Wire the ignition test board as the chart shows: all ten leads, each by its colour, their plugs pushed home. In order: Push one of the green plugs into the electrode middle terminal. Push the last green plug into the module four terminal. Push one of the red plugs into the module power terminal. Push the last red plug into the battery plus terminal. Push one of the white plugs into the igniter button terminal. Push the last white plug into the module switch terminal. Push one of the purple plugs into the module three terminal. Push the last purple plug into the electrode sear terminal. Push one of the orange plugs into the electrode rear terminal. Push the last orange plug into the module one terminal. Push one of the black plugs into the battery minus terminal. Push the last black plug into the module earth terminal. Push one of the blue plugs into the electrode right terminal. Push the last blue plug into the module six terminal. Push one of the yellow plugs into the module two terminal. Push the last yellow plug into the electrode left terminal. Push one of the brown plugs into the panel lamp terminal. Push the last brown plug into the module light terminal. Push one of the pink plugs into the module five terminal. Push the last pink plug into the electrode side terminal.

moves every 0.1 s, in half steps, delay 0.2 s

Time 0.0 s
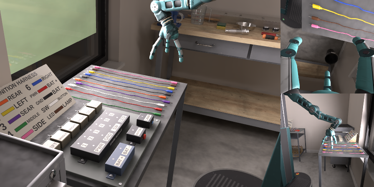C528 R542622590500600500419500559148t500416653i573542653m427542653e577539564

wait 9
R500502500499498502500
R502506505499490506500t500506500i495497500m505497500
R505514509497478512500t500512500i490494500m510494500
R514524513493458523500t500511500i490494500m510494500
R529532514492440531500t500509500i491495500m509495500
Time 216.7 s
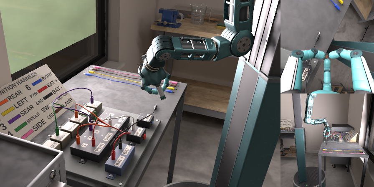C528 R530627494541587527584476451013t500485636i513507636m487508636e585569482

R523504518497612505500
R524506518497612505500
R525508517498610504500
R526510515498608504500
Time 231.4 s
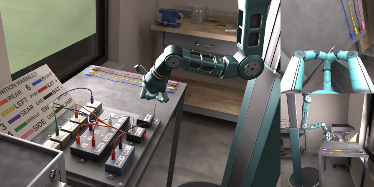C528 R526638506513585550594474520001t500490636i505503636m491505636e601588482

hold
hold
hold
hold
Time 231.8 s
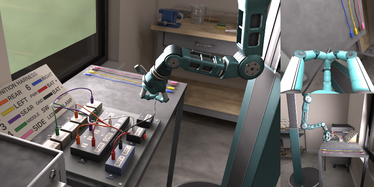C528 R526638506513585550594474520001t500490636i505503636m491505636e601588482

hold
R498482499t500502499i498499499m502499499
R495462496497498501500t500505497i494496495m506497496
R484434479490496502500t500508495i490494492m510494493
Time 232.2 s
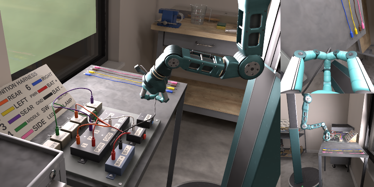C528 R526637506513585550594474520001t500490636i505503636m491505636e601588482

R468416460482494500500t500508494i489494491m511494491
R449414435472492502500t500509493i489494491m512493490
R434426420464488501500t500510493i488493490m513492489
R428440410460488501500t500511491i486492488m515491487
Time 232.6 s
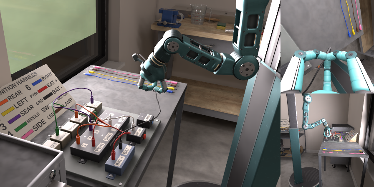C528 R520622498509591540594478527001t500490637i504503635m491505637e592589482

R425450406459486502500t500512491
R425460402456486503500
R423468401456486503500
R422476400456488503500
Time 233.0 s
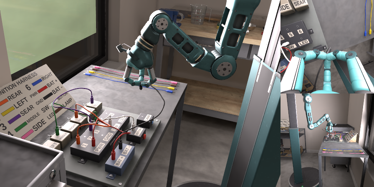C528 R505612477506599514591489541001t500490637i504502636m491505637e573589481

R420486399454486504500
R420504399454486504500
R422524405456488503500
R436552420465490503500
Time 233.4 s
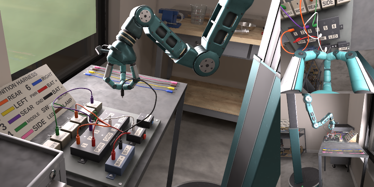C528 R489609455504598483586505551001t500490637i504502636m491505637e558585479

R454574443471494504500
R475580468483498503500
R490572489492500503500
R499554497
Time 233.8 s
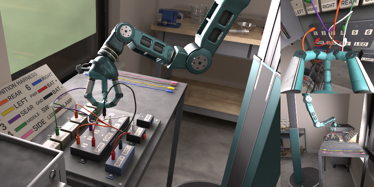C528 R479621442505593464583516554001t500490637i504502636m491505637e554584478

R500534500t500511492i487493489m514492488
R500516500t500509494i490494492m512493491
hold
R502502501
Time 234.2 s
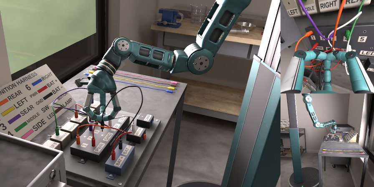C528 R478629441504593463583517554000t500490637i504502636m491505637e556584479

hold
hold
hold
R497504501495500497500
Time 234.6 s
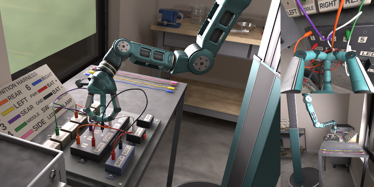C528 R478629442504593463583517553000t500490637i504502636m491505637e556585479

R495508502490500493500
R495510502
R499510502496500498500
R503508499
R504508497
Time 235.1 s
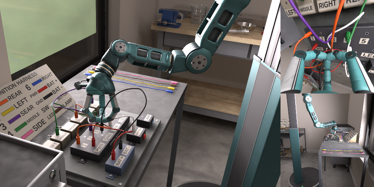C528 R478631442507591459583517553000t500490637i504502636m491505637e554584479

R502508496
R500510500
R499510502
R499512502t500510493i489493491m512493490
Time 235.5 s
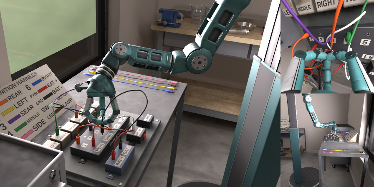C528 R478632441507591459583518553000t500490637i504502636m491505637e555584479

R500512500t500511492i487493489m514492488
Rt500512491i486492488m515491487
Rt500513490i485491487m516491486
hold
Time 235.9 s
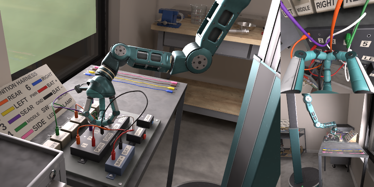C528 R478633442507591458583518553000t500490637i504502636m491505637e554584479

R502506501
R502512501
R500520500
R500528500
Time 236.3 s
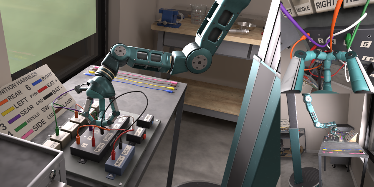C528 R478633442507591458583518553000t500490637i504502636m491505637e555584479

R502534501
R504536500
R503534499
hold
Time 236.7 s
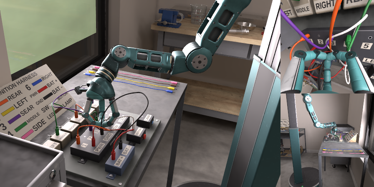C528 R478635442506590458583519552001t500490637i504502635m490506637e554584479

hold
R500514500501500498500t500512491i486492488
R499498502500500500500t500509494i491495492m512493490
R498482513t500501498i501501498m504498496
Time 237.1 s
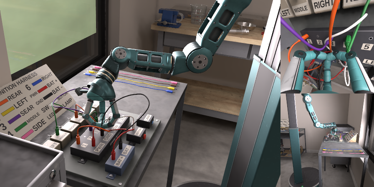C528 R478635442506590458583519552001t500490636i504502635m490506637e554584479

R498462528503498504500t500496500i508505501m498501499
R504438557513492511500t500495500i509505501m496502499
R514426578524482518500
R525434590547468532500
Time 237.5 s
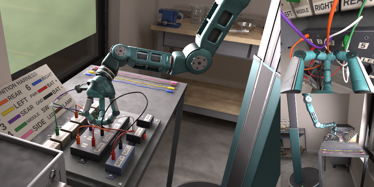C528 R478628447504592461581520555008t500487636i510506636m489506636e556585481

R534450590568454544500
R543468585579442547500
R546480580584436547500
R549492577585430541500
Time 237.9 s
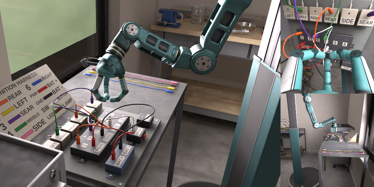C528 R482618465486599493561515578013t500485636i513507636m487508637e565587482

R549498577585428535500
R549502574584424527500
R546506571583422522500
R545508568578422513500
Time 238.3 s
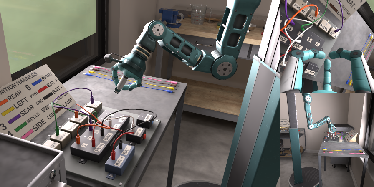C528 R492616484447577535511466593014t500485636i513508636m486508637e586589481

R543508567573422506500
R539508561566424501500
R538510558562428496500
R535510557557430492500
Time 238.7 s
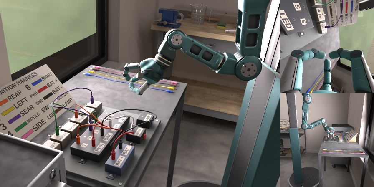C528 R500617497425556534475428564014t500485636i513508636m486508637e603587478

R533508556553430486500
R535508557552428480500
R534510559551426478500
R535512561550420471500
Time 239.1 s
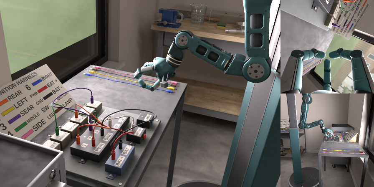C528 R507618508415551514450414512014t500485636i513508636m486508637e602587471

R538512565547416463500
R539512567544412455500
R539514572539408446500
R539516572534406439500
